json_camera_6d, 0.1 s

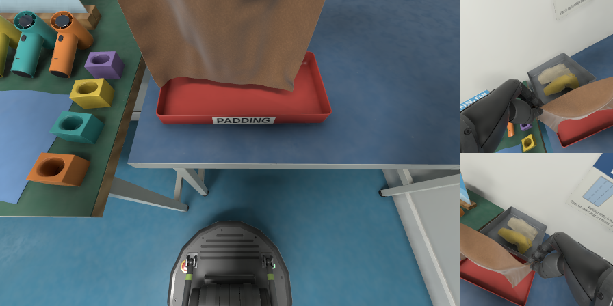R 108 -264 80, -21 39 90, -1 -92 39, 0, tips 14 39 125, 24 47 125, 7 48 125, -10 43 56, -22 42 51. L -123 -262 79, 21 38 90, 1 92 -39, 0, tips 16 -42 124, 24 -49 125, 6 -45 124, -10 -43 56, -22 -42 51. Base. Head 0 45. Camera 1086, 0 -39 -92
{"right": {"position": [0.108, -0.264, 0.080], "rotation": [-0.978, -0.070, -0.197, -0.014, -0.919, 0.395], "gripper": 0.000, "thumb": [0.014, 0.039, 0.125], "index": [0.024, 0.047, 0.125], "middle": [0.007, 0.048, 0.125], "ring": [-0.010, 0.043, 0.056], "little": [-0.022, 0.042, 0.051]}, "left": {"position": [-0.123, -0.262, 0.079], "rotation": [0.978, -0.094, -0.185, 0.014, 0.920, -0.391], "gripper": 0.000, "thumb": [0.016, -0.042, 0.124], "index": [0.024, -0.049, 0.125], "middle": [0.006, -0.045, 0.124], "ring": [-0.010, -0.043, 0.056], "little": [-0.022, -0.042, 0.051]}, "base": [0.000, 0.000, 0.000], "head": [-0.002, 0.784]}

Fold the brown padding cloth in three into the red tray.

{"right": {"position": [0.108, -0.264, 0.080], "rotation": [-0.978, -0.069, -0.196, -0.014, -0.919, 0.395], "gripper": 0.000, "thumb": [0.020, 0.075, 0.106], "index": [0.018, 0.031, 0.116], "middle": [0.004, 0.031, 0.115], "ring": [-0.010, 0.044, 0.056], "little": [-0.021, 0.042, 0.051]}, "left": {"position": [-0.123, -0.262, 0.079], "rotation": [0.978, -0.093, -0.185, 0.014, 0.920, -0.391], "gripper": 0.000, "thumb": [0.021, -0.080, 0.102], "index": [0.017, -0.030, 0.116], "middle": [0.004, -0.029, 0.113], "ring": [-0.010, -0.043, 0.056], "little": [-0.021, -0.041, 0.052]}, "base": [0.000, 0.000, 0.000], "head": [-0.002, 0.783]}
